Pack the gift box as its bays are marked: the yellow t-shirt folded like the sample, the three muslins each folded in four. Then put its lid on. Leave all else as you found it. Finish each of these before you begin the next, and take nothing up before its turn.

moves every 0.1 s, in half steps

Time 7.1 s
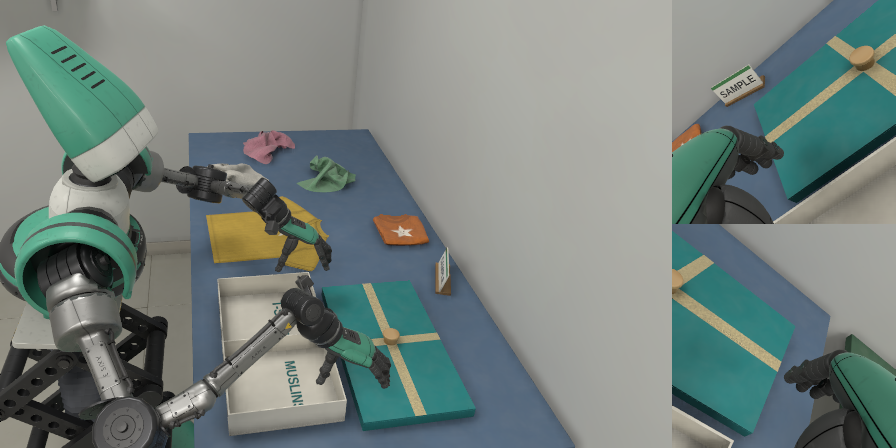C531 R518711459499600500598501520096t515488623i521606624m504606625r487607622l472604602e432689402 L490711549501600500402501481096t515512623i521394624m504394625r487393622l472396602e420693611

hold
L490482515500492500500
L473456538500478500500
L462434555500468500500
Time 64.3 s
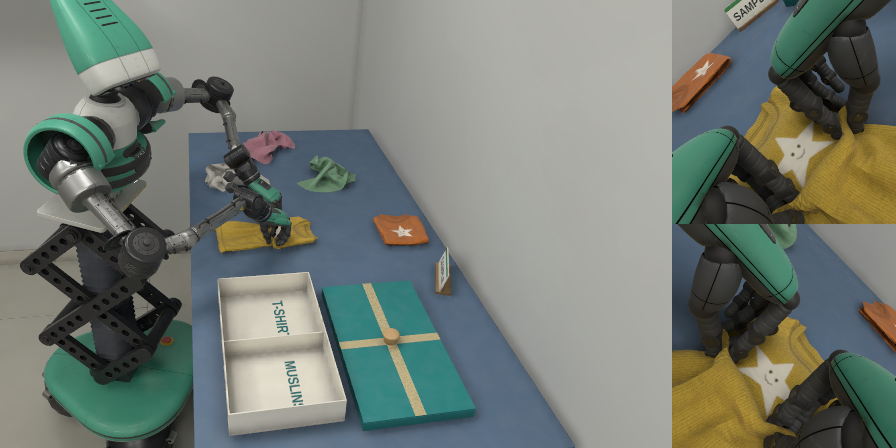C531 R463741622495599510570496571001t516537625i521552626m504554625r487549622l472549609e399697532 L458740644501599489403504525002t516464625i521447626m504447625r487455620l473451609e406673734

R504492497497502501500 L505490503r501503499
R504488497 L504488502501498503500
R504484500 L504486502
R507480499501502503500 L505480503497496501500
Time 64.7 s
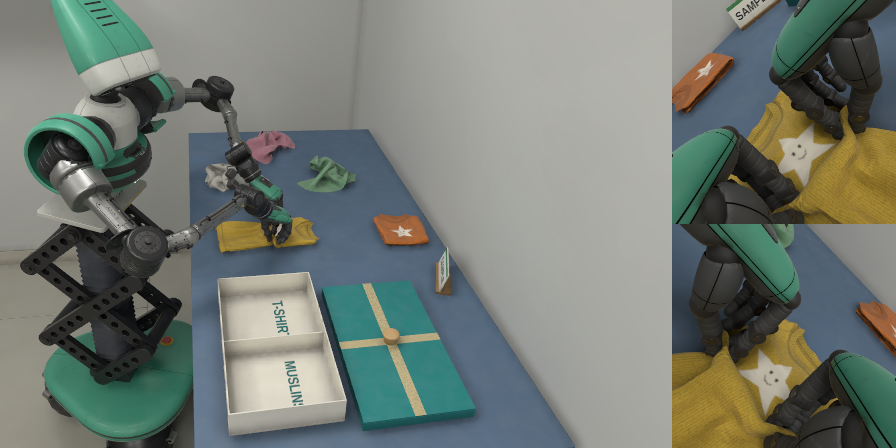C531 R464738623494599510570497571001t516537625i521552626m504554625r487548621l472549609e399696532 L459738644500599489403503524002t515464625i521447626m503446625r488457620l473451609e406673734

R509472500503504504500 L509474505496496500500
R511468501504506505500 L511470506495494502500
R510468503504506505500 L511468506495494502500
R511470501504506505500 L509468505493492501500
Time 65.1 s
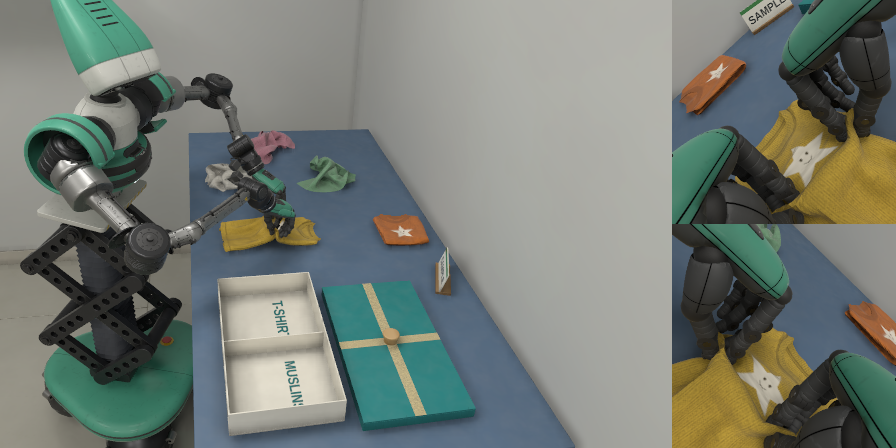C531 R466732623492599513573498568001t515537625i521552626m504554625r487548621l472549609e401695533 L461732645500599485402503520002t515464625i521447626m503446625r488457620l473451609e405671736

R511470501505506503500 L509470505495494502500
R514468503504504502500 L515470506
R520468504 L521468507
R524468506 L524468506
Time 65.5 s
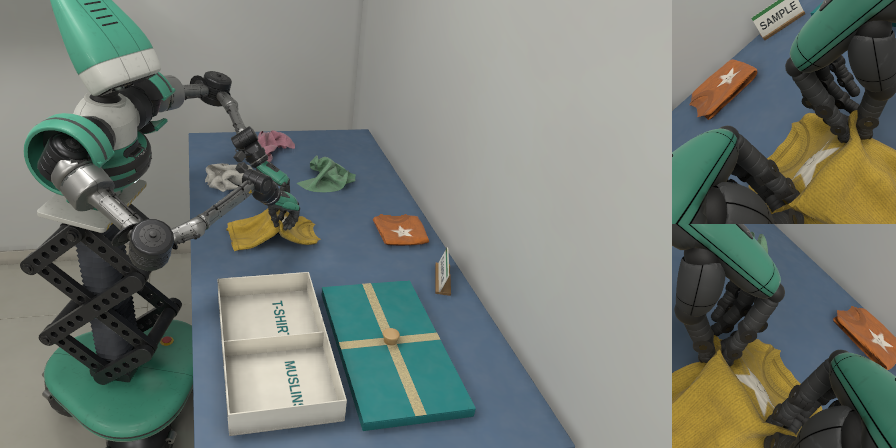C531 R469726624491598515575497566001t515537625i521552626m504554625r487548621l472549609e403693534 L464725646500599483402503518002t515464625i521447626m503446625r488457620l473451609e404669736

R524468506 L524468506
R524468506 L523468508498500499500
R524468506 L523468508
R524468506 L523468508
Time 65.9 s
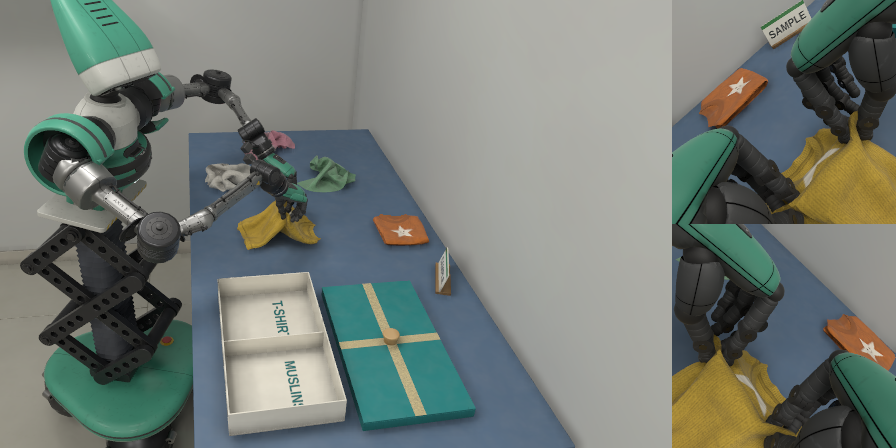C531 R474720625491598515575497566001t515537625i521552626m504554625r487548621l472549609e407690538 L469719647500598482402503518002t515464625i521447626m503446625r488457620l473451609e405667736

R524468506 L524468506
R526470507 L528470508
R528472508 L529472509
R529472509 L531474510
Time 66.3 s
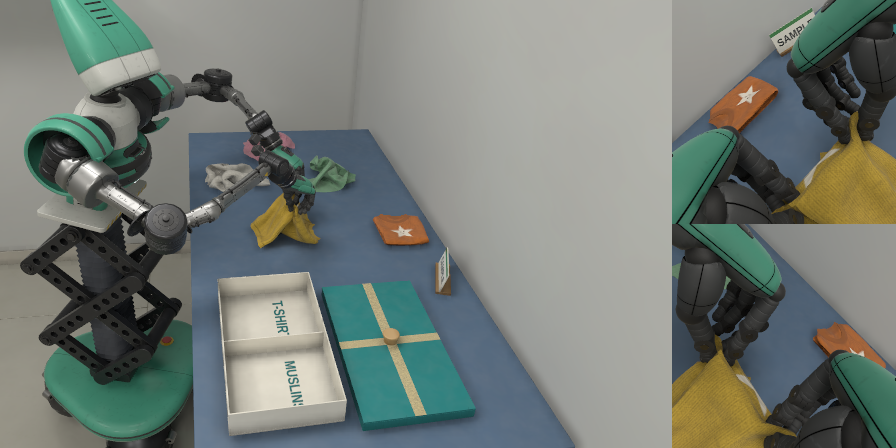C531 R480714627491598515575497566001t515537625i521552626m504554625r487548621l472549609e410686542 L475713649500598482402503518002t515464625i521447626m503446625r488457620l473451609e406666736

R532474508 L531474510e510486494
R532472508 L531474510
R529474509 L531474510
R530472507 L529474509
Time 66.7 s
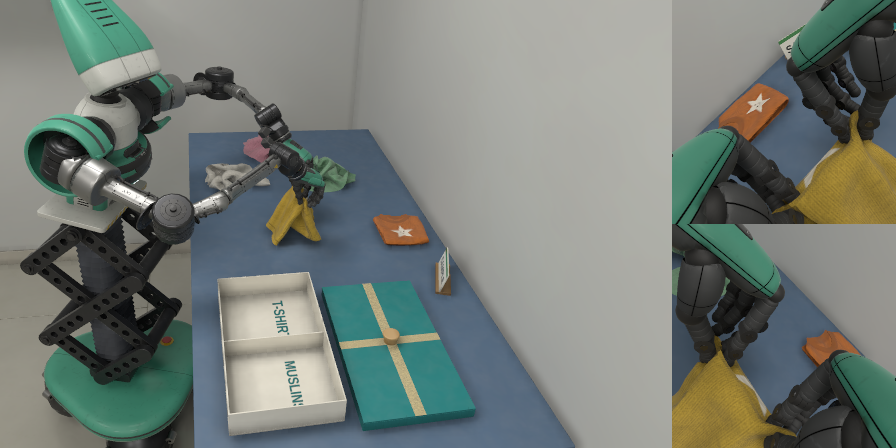C531 R485709628491598515575497566001t515537625i521552626m504554625r487548621l472549609e414682547 L481709650500598482402503518002t515464625i521447626m503446625r488457620l473451609e408663734

R529474509 L529474509
R528474508 L527474510
R521474507 L523474508
R518474505 L518474505
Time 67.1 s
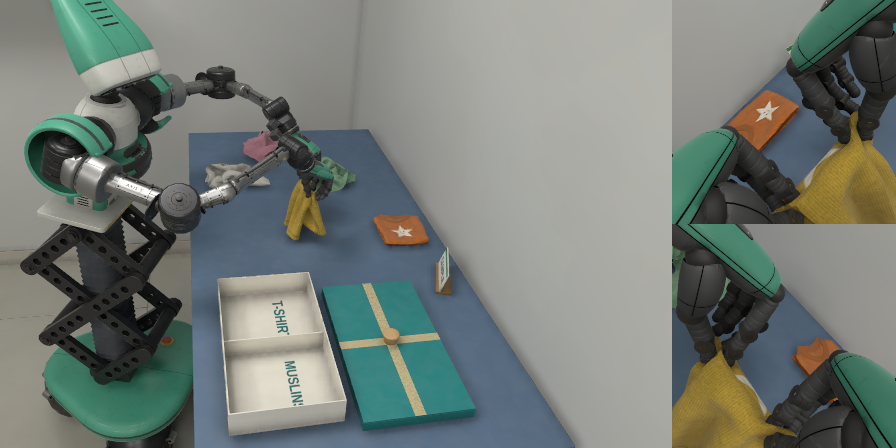C531 R491704630490598515575497566001t515537625i521552626m504554625r487548621l472549609e416678552 L486704652500598482402503518002t515464625i521447626m503446625r488457620l473451609e410662733

R519474503 L518474505
R518474505 L518474505
R518474505 L520474506
R518474505 L519476508
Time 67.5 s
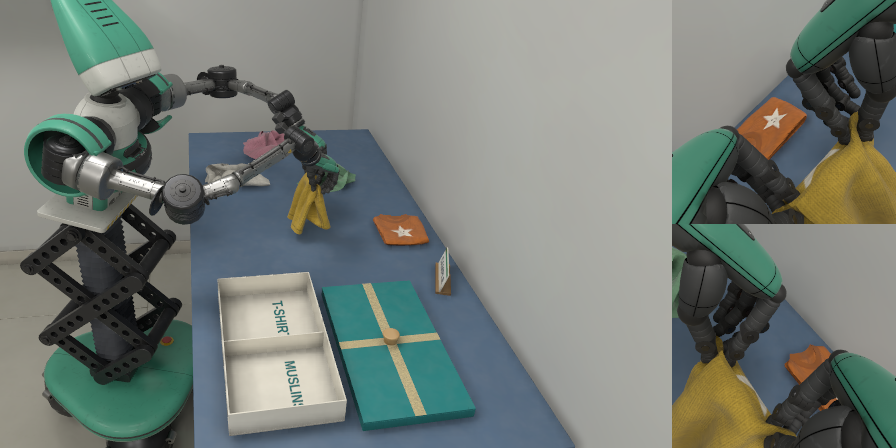C531 R495699631491598515575497566001t515537625i521552626m504554625r487548621l472549609e418674556 L490698653500598482402503518002t515464625i521447626m503446625r488457620l473451609e411661732

R519474503 L517474507
R512468504 L510468503
R504462500i497473486 L504462500
R498460499e504472500 L500460500
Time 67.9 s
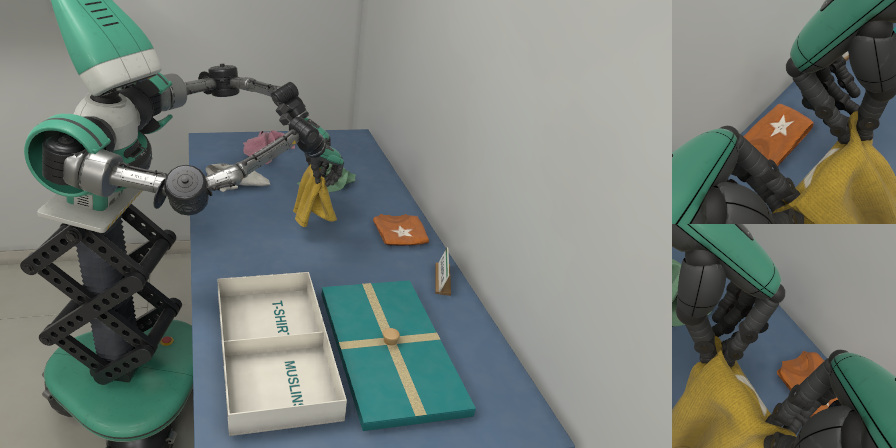C531 R497692632491598515575497566001t515537625i521553626m504554625r487548621l472549609e419670560 L492691654500598482402503518002t515464625i521447626m503446625r488457620l473451609e413660731

R498460499 L500458500
R498460499 L497458501
R499458502 L499460502
R500458500 L500460500
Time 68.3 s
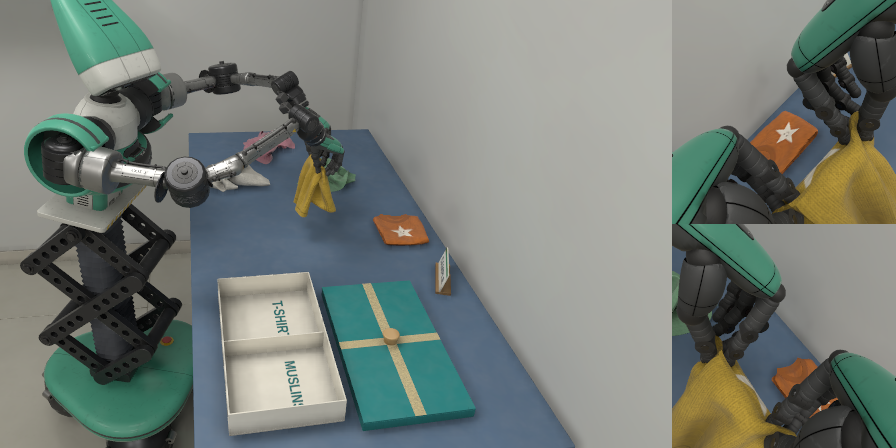C531 R497684632491598515575497566001t516537625i522553626m504554625r487548621l472549609e420664560 L492683654500598482402503518002t515464625i521447626m503446625r488457620l473451609e413657730

R500462500 L500462500
R499476497 L498474499e501484498
R498490499 Le501488498
hold
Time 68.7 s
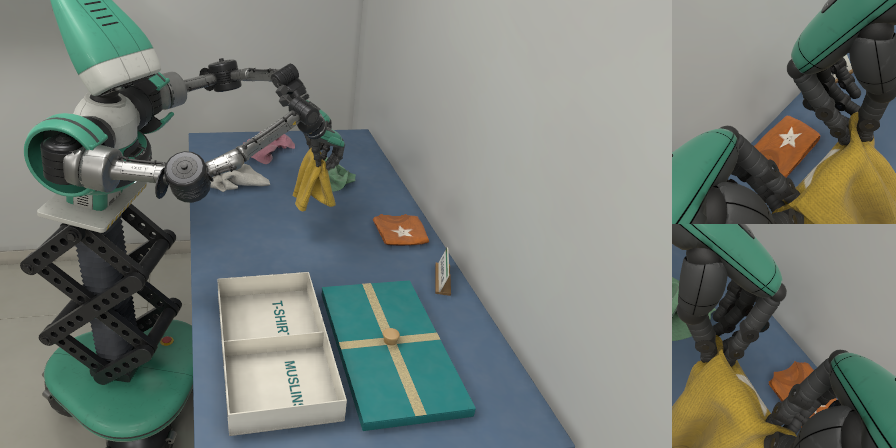C531 R497680632491599515575497566001t516537625i522553626m504554625r487548621l472549609e420662561 L492679654500598482402503518002t515464625i521447626m503446625r488457620l473451609e414655729

R500498500
hold
hold
hold
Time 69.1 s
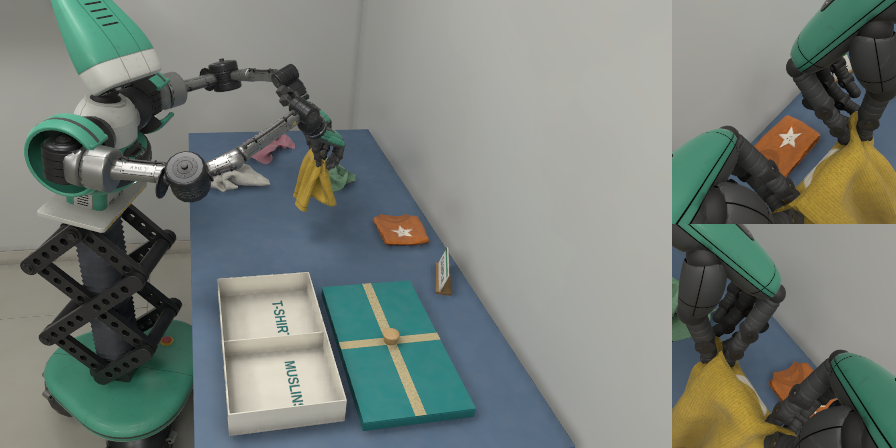C531 R497680632491599515575497566001t516537625i522553626m504554625r487548621l472549609e420661561 L492679654500598482402503518002t515464625i521447626m503446625r488457620l473451609e414655729

hold
hold
hold
hold
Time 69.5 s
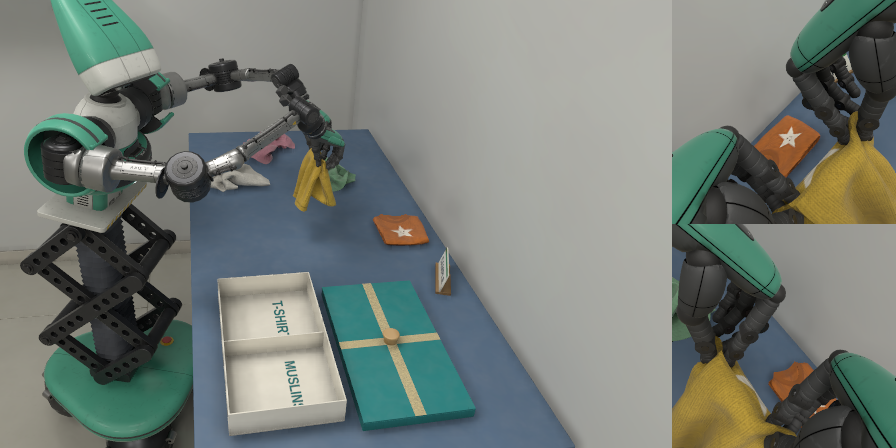C531 R497680632491599515575497566001t516537625i522553626m504554625r487548621l472549609e420661561 L492679654500598482402503518002t515464625i521447626m503446625r488457620l473451609e414655729

hold
hold
R490492497498498499500 L490492497504502500500
R480486494496496495500 L480484494507504499500
R474480493496496495500 L475478491507504499500
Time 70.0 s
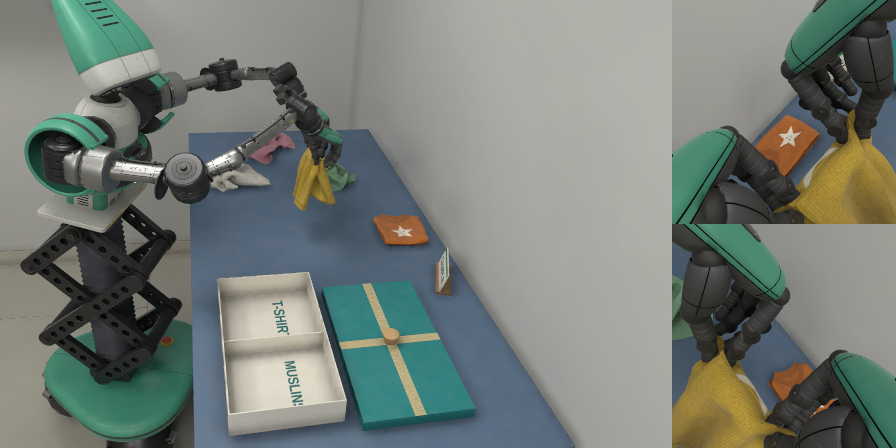C531 R495679631492599513574497567001t516537625i522553626m504554625r487548621l472549609e420662560 L491678653500599485402503519002t515464625i521447626m503446625r488457620l473451609e414654729

R472480492496496495500 L474480493507504499500
R474480493496496495500 L474480493508504498500
R476480494494494494500 L476480494508506498500
R476480494494494494500 L477482492507506499500
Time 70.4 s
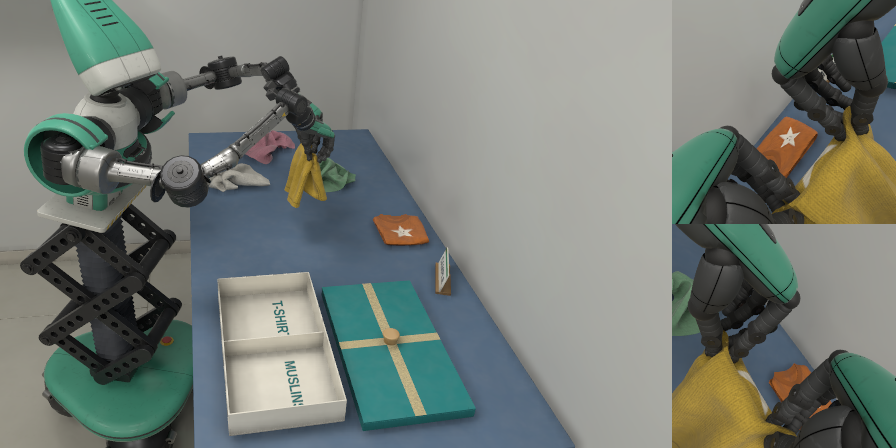C531 R490675630495599510572497569001t516537625i522553626m504554625r487548621l472549609e420662555 L486674652501599490403504522002t515464625i521447626m503446625r488457620l473451609e414653729

R476482494496496495500 L477482492507506499500
R484488496 L484488496
hold
L499500502
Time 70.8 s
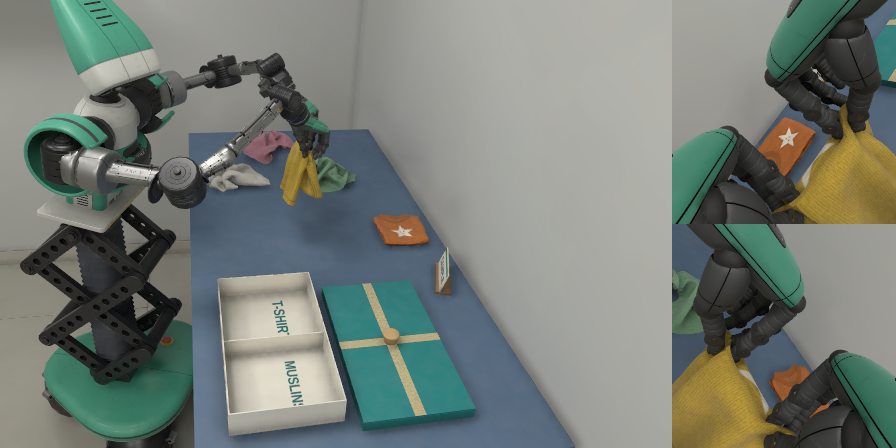C531 R487672629497600508571496571001t516537625i522553626m504554625r487548621l472549609e419661553 L482672651502600493403503525002t515464625i521447626m503446625r488457620l473451609e414652729

hold
hold
R499498497
B501496500
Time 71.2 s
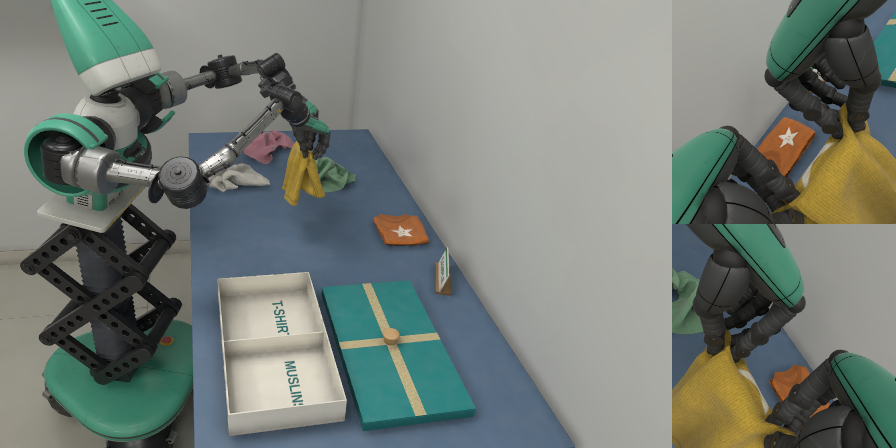C531 R487672629497600508571496571001t516537625i522553626m504554625r487548621l472549609e419661553 L482672651501600493403503525002t515464625i521447626m503446625r488457620l473451609e414652729

B503487499
B505475498
B507465497
R500500487500500500500 B508455496
